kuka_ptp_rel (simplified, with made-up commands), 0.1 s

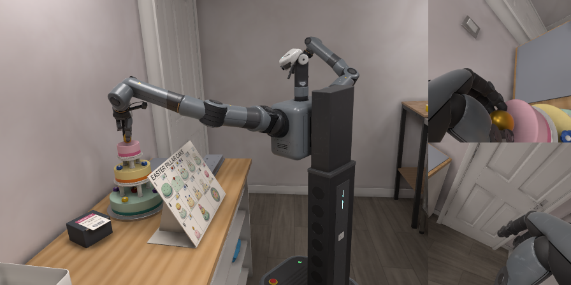R joints 119 111 -86 83 119 -92 -22, 461 -529 435, -1 0 -100, 90 43 -1, 71, tips 17 -13 122, 29 104 124, 6 43 75, -13 40 66. L joints 114 114 -101 61 126 -83 -54, 422 694 327, 8 5 -100, -91 40 -5, 26, tips 17 -26 123, 25 -68 124, 6 -68 124, -14 -43 56. Torso joints 618. Base. Camera -852 1237 671, 75 -59 -29, -64 -77 -8

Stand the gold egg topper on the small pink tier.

R: PTP_REL {A1 0.00, A2 -0.10, A3 0.00, A4 0.05, A5 -0.04, A6 0.03, A7 0.11}
R: GRIP(70.1)
L: PTP_REL {A1 -0.24, A2 -0.03, A3 -0.27, A4 0.02, A5 0.32, A6 0.34, A7 -0.20}
L: GRIP(11.1)
